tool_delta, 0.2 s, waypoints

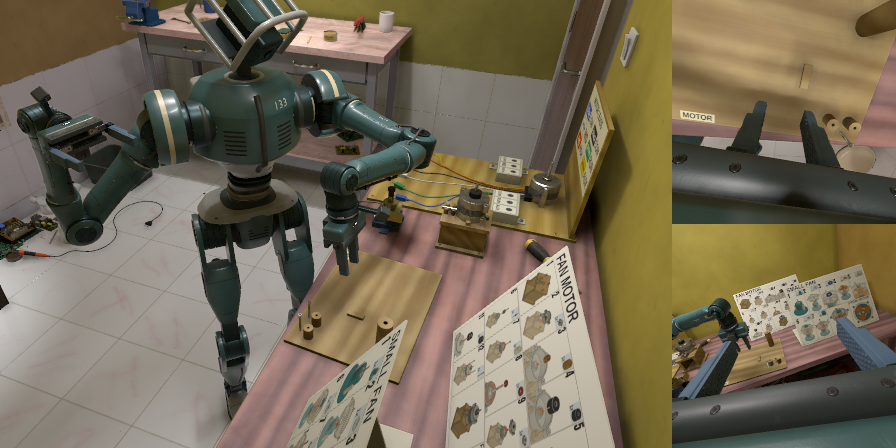R -427 424 826, 84 7 -53, -53 2 -85, 110. L 47 681 820, 13 99 -7, -46 0 -89, 39. Base. Camera 804, 2 57 82, 100 -3 0

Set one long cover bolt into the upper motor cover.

R500500500 L478549507500493500500
